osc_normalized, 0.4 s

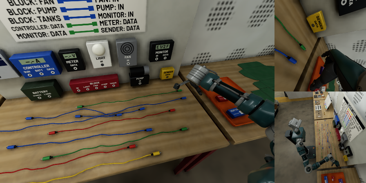R 572 -475 87, -8 -56 -82, 99 -14 0, 72, tips 15 -12 123, 15 105 124, 6 44 74, -10 40 66, -22 39 59. Base. Head -12 45. Camera 133 -23 570, 69 -14 -71, -21 -98 0

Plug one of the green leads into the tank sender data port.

[0.267, 0.249, 0.037, -0.306, 0.039, 0.192, -0.49, 0.000, 0.000, 0.000, 0.000, 0.000, 0.000, 0.000, 0.000, 0.000, 0.000, 0.000, 0.000, 0.000, 0.000, 0.000, 0.000, 0.000, 0.000, 0.000, 0.000]
